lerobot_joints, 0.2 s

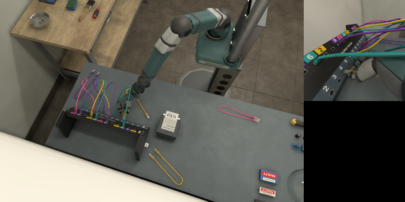R joints -54 56 87 -17 67, 460 618 914, -15 74 -66, 99 11 -11, 1, tips 14 36 123, 16 58 125, 7 45 63. Torso joints 672. Base. Camera 125 932 2090, 16 -35 -93, -95 -30 -5
{"j1.pos": -54.2, "j2.pos": 56.2, "j3.pos": 86.9, "j4.pos": -17.1, "j5.pos": 67.5, "grip.pos": 1, "thumb_x.pos": 14.3, "thumb_y.pos": 35.7, "thumb_z.pos": 123.3, "index_x.pos": 15.9, "index_y.pos": 58.0, "index_z.pos": 124.8, "middle_x.pos": 6.6, "middle_y.pos": 44.8, "middle_z.pos": 62.8, "t1.pos": 671.9, "forward.pos": 0.0, "left.pos": 0.0, "turn_left.pos": 0.0}

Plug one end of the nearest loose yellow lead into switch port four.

{"j1.pos": -54.2, "j2.pos": 56.6, "j3.pos": 86.4, "j4.pos": -17.0, "j5.pos": 67.5, "grip.pos": 0, "thumb_x.pos": 16.0, "thumb_y.pos": 49.2, "thumb_z.pos": 118.6, "index_x.pos": 17.9, "index_y.pos": 45.3, "index_z.pos": 120.5, "middle_x.pos": 6.5, "middle_y.pos": 44.7, "middle_z.pos": 63.6, "t1.pos": 671.9, "forward.pos": 0.0, "left.pos": 0.0, "turn_left.pos": 0.0}
